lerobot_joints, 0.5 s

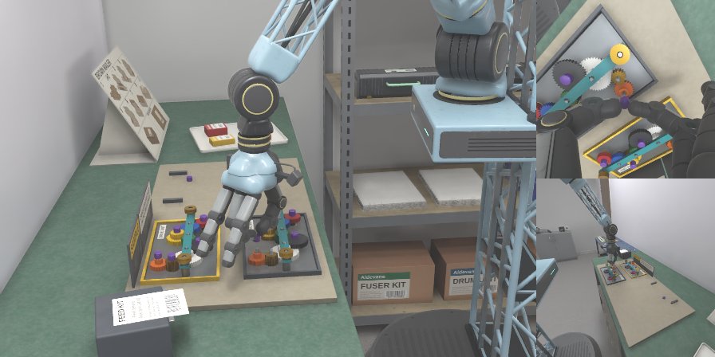R joints -59 38 -24 112 28 33 -38, 529 399 74, 2 2 -100, 58 81 3, 8, tips 0 -18 158, 30 110 168, 0 13 160, -30 113 166. Torso joints 522. Base. Camera 407 1512 639, 8 -92 -37, -100 -7 -3
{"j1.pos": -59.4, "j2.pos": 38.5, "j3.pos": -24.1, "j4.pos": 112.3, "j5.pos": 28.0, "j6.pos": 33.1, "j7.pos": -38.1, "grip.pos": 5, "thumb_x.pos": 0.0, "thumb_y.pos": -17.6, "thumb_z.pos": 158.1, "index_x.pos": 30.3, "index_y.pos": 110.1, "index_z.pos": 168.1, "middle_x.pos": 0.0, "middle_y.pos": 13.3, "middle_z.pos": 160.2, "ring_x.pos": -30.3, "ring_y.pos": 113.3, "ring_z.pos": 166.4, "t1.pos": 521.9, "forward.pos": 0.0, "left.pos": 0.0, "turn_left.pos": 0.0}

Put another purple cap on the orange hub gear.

{"j1.pos": -58.8, "j2.pos": 38.9, "j3.pos": -23.4, "j4.pos": 112.6, "j5.pos": 28.4, "j6.pos": 32.2, "j7.pos": -38.6, "grip.pos": 0, "thumb_x.pos": 0.0, "thumb_y.pos": -15.4, "thumb_z.pos": 156.6, "index_x.pos": 30.3, "index_y.pos": 110.2, "index_z.pos": 168.1, "middle_x.pos": 0.0, "middle_y.pos": 9.8, "middle_z.pos": 158.1, "ring_x.pos": -30.3, "ring_y.pos": 113.2, "ring_z.pos": 166.5, "t1.pos": 521.8, "forward.pos": 0.1, "left.pos": 0.0, "turn_left.pos": 0.0}
